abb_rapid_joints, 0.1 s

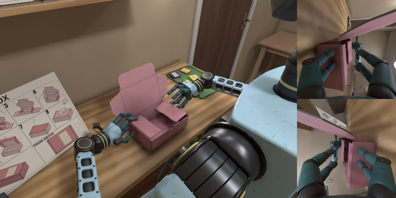R joints 12 42 -19 90 121 -67 92, 475 -142 90, 16 97 -19, 0 -20 -98, 55, tips 19 -36 131, 19 36 131, -19 37 132, -19 -36 131. L joints 16 44 -29 92 124 -59 92, 477 106 91, 15 -97 -20, -1 -20 98, 55, tips 19 36 131, 19 -36 131, -19 -37 131, -19 35 131. Torso joints 753. Base. Camera 7 426 659, 59 -52 -61, -66 -75 1
T_ROB_R: MoveAbsJ [11.8,41.6,-19.1,90.0,121.2,-66.9,91.7], vmax, fine, tool0;
T_ROB_R: g_MoveTo 55.5;
T_ROB_R: Set_thumb [18.9,-36.0,130.7];
T_ROB_R: Set_index [18.6,35.6,131.1];
T_ROB_R: Set_middle [-18.6,36.8,131.6];
T_ROB_R: Set_ring [-18.6,-35.5,131.0];
T_ROB_L: MoveAbsJ [16.5,43.5,-28.9,92.2,123.7,-59.0,91.8], vmax, fine, tool0;
T_ROB_L: g_MoveTo 55.2;
T_ROB_L: Set_thumb [18.8,35.6,130.7];
T_ROB_L: Set_index [18.6,-35.8,131.2];
T_ROB_L: Set_middle [-18.6,-37.0,131.3];
T_ROB_L: Set_ring [-18.6,35.5,130.9];
Set_torso [753.1];
Set_base [0.0,0.0,0.0];

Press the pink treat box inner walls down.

T_ROB_R: MoveAbsJ [10.8,42.0,-19.0,91.3,120.5,-65.2,92.2], vmax, fine, tool0;
T_ROB_R: g_MoveTo 55.9;
T_ROB_R: Set_thumb [18.9,-36.2,130.8];
T_ROB_R: Set_index [18.6,36.5,131.1];
T_ROB_R: Set_middle [-18.6,33.8,131.9];
T_ROB_R: Set_ring [-18.6,-35.9,131.0];
T_ROB_L: MoveAbsJ [15.5,43.9,-28.8,93.3,123.2,-57.4,91.9], vmax, fine, tool0;
T_ROB_L: g_MoveTo 55.6;
T_ROB_L: Set_thumb [18.8,35.8,130.7];
T_ROB_L: Set_index [18.6,-36.1,131.2];
T_ROB_L: Set_middle [-18.6,-34.8,131.4];
T_ROB_L: Set_ring [-18.6,35.6,130.9];
